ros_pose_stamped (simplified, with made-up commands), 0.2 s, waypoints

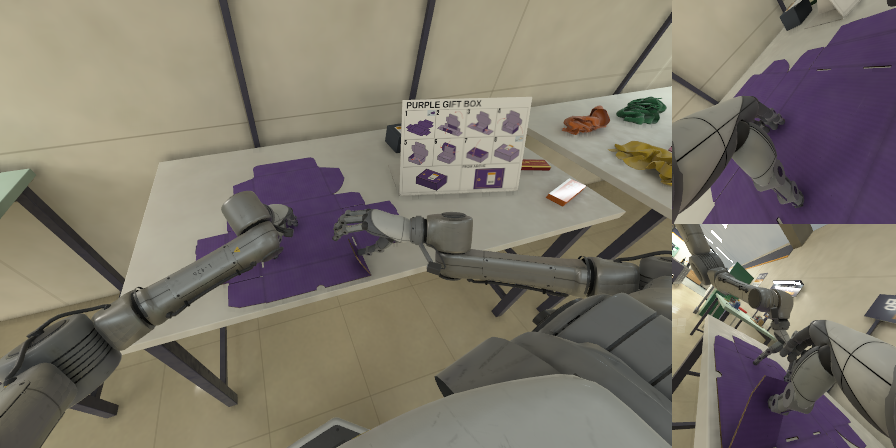R 474 -261 890, 43 51 -74, 48 57 67, 65, tips 12 10 134, 25 91 135, 6 91 135, -11 92 131. L 631 -140 816, 4 -1 -100, -76 65 -4, 104, tips 9 12 132, 25 -112 135, 7 -112 135, -11 -113 131. Base. Head -27 46. Camera 121 -38 1388, 62 -32 -72, -46 -89 0
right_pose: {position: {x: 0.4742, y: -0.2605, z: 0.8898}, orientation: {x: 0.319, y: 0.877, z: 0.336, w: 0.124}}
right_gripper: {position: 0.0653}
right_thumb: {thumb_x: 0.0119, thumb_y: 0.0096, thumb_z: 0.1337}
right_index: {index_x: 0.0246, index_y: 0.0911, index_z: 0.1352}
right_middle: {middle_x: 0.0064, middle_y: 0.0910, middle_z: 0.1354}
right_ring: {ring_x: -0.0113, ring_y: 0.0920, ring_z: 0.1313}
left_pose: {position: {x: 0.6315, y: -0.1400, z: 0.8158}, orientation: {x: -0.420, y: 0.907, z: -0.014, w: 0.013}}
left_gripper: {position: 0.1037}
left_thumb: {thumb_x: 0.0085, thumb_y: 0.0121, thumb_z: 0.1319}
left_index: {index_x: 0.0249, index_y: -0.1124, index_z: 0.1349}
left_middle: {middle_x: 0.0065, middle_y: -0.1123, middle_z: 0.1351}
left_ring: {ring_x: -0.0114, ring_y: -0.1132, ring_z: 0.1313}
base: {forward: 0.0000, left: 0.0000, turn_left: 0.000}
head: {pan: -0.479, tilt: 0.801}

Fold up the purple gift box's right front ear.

right_pose: {position: {x: 0.4812, y: -0.2312, z: 0.8644}, orientation: {x: 0.319, y: 0.877, z: 0.338, w: 0.124}}
right_gripper: {position: 0.0638}
right_thumb: {thumb_x: 0.0124, thumb_y: 0.0108, thumb_z: 0.1337}
right_index: {index_x: 0.0246, index_y: 0.0909, index_z: 0.1352}
right_middle: {middle_x: 0.0065, middle_y: 0.0915, middle_z: 0.1353}
right_ring: {ring_x: -0.0113, ring_y: 0.0919, ring_z: 0.1313}
left_pose: {position: {x: 0.6305, y: -0.1399, z: 0.8004}, orientation: {x: -0.421, y: 0.907, z: -0.007, w: 0.005}}
left_thumb: {thumb_x: 0.0096, thumb_y: 0.0055, thumb_z: 0.1333}
left_middle: {middle_x: 0.0075, middle_y: -0.1179, middle_z: 0.1354}
base: {forward: 0.0001, left: 0.0001, turn_left: 0.000}
head: {pan: -0.477, tilt: 0.800}
